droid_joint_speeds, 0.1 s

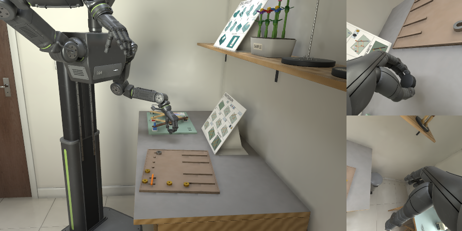R joints -2 123 23 116 -74 62 -141, 453 -306 582, 0 0 -100, 100 0 0, 81, tips 13 -10 103, 18 89 104, 3 90 105, -11 90 102, -24 88 86. L joints -34 17 17 117 37 -52 -22, 307 318 78, 0 -2 -100, -98 19 0, 25, tips 12 -19 104, 20 -56 105, 6 -57 105, -8 -35 47, -18 -35 43. Torso joints 916. Base. Camera 1067 -1019 657, -46 83 -30, 87 50 3

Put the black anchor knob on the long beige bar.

[0.00, 0.00, 0.00, 0.01, 0.00, 0.00, 0.01, 0.00, 0.000, 0.000, 0.000, 0.000, 0.000, 0.000, 0.000, 0.000, 0.000, 0.000, 0.000, 0.000, 0.000, 0.000, 0.000, -0.38, -0.26, 0.65, 0.02, -0.13, 0.22, 0.70, 0.87, 0.000, 0.000, 0.000, 0.000, 0.000, 0.000, 0.000, 0.000, 0.000, 0.000, 0.000, 0.000, 0.000, 0.000, 0.000, 0.001, 0.000, 0.000, 0.00]
